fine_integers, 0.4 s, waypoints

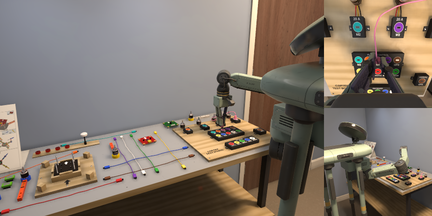R 669 -47 75, 1 0 -100, 0 -100 0, 12. Base. Camera -256 671 539, 88 -35 -31, -38 -92 -5
66860,-4660,7498,31392,-47,184,1195,0,0,0

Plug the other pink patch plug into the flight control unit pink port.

65776,-4692,6911,31376,-48,882,694,2,1,0
